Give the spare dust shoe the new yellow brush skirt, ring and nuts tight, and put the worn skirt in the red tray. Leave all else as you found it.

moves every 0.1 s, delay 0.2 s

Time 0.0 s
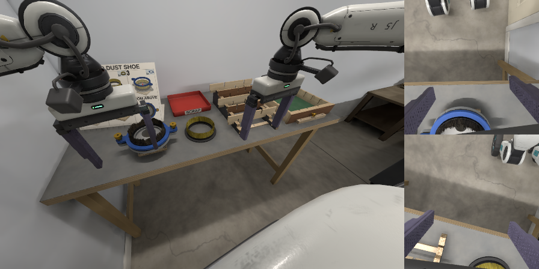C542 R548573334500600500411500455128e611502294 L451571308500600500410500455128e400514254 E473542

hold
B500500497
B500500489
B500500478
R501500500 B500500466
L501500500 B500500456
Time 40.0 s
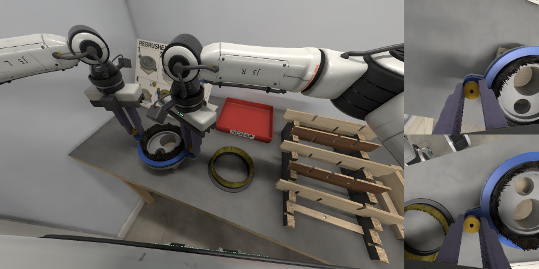C549 R492589312500600500415500552025e566526297 L442589331500600500598500517025e383522284 E505549

R500500500500445500500 L500500501500445500500
R500500500500445500500 L500500501500445500500
R500500500500445500500 L499500501500446500500e500496499
R500500500500446500500 L499500501500446500500
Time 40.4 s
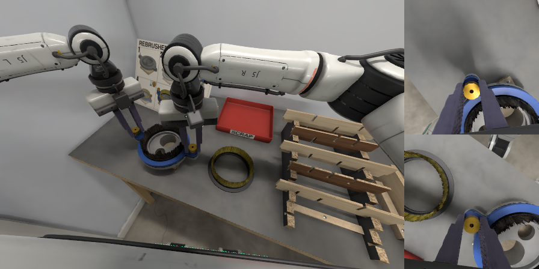C549 R492589312500600500404500472025e566528297 L442589331500600500553500585025e383521284 E505549

R500500500500449500511 L500500501500448500511
R500500500500465500500 L500500501500464500500
R500500500500483500500 L500500500500483500500
R500500500500494500500 L499500500500494500500
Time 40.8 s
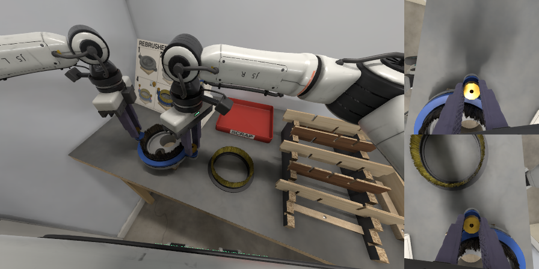C549 R492589312500600500445500416025e566529298 L442589331500600500485500599025e383520283 E505549

L499500500
L500500500
hold
hold
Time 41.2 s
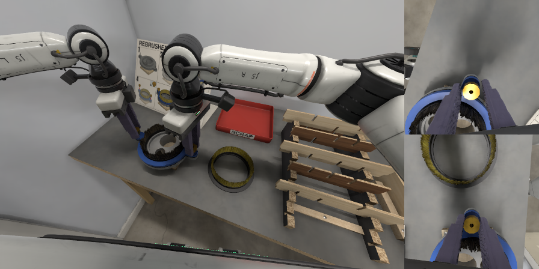C549 R492589312500600500450500413031e566529297 L442589331500600500480500598036e383520283 E505549

hold
hold
R500500500500523500500 L500500500500523500500
R500500500500546500500 L500500500500546500500e500500500
R500500500500553500500 L500500500500553500500
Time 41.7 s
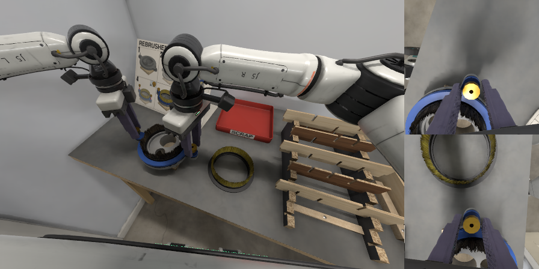C549 R492589312500600500446500416036e566528297 L442589331500600500485500599036e383521283 E505549

R500500500500554500500e502493499 L500499500501554500500
R500500500500554500500 L500500500500555500500
R500500500500554501500 L500500500500554500500
R500500500500554501500 L500500501500554500500e500500500
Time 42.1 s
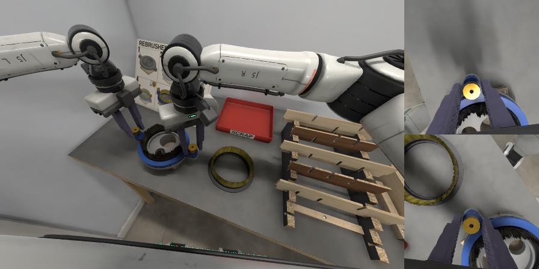C549 R492589312500600500402500481036e566526297 L442589330500600500562500579036e383521283 E505549

R500500500500554500500 L500500500500554500500
R500500500500554500500 L500500500500554500500
R500500500500554500500 L500501500500554500500
R500500500500554500500 L500500500500554500500
